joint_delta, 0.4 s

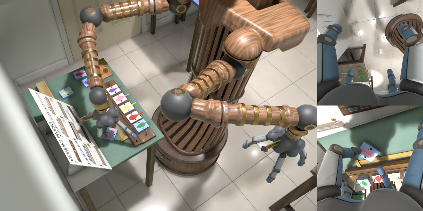R joints 16 90 -105 93 95 -74 -141, 631 66 60, -9 5 -99, -80 -60 5, 76, tips 0 -48 179, 146 0 157, 0 48 178, -144 0 160. L joints 14 107 72 132 -115 -91 -17, 148 627 345, 0 0 -100, 68 -74 0, 195, tips 0 110 179, 110 0 179, 0 -110 179, -110 0 179. Torso joints 282. Camera 831 804 1383, -31 -47 -83, -88 48 6

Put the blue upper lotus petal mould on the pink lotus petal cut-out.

R489489500480496503480499t500500500i500500500m500500500r497500497
